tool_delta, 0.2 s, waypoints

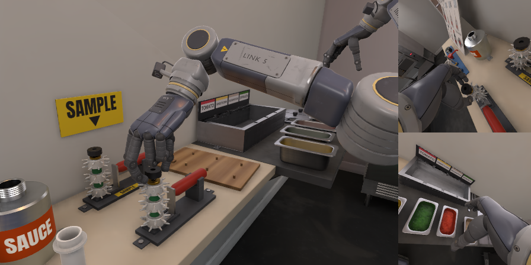R 505 35 921, 0 100 0, -61 0 79, 96, tips 15 -12 123, 21 106 124, 4 106 125, -13 107 122, -28 104 102. L -80 203 415, 0 100 0, 69 0 73, 38, tips 15 -20 124, 24 -73 125, 6 -73 126, -10 -40 66, -21 -39 60. Base. Camera 1133, 1 30 95, 100 -2 0

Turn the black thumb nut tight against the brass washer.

R500500500t500500500 L500501499500500465491t500495500i500504500m501505500r500500500l500500500 B500500500
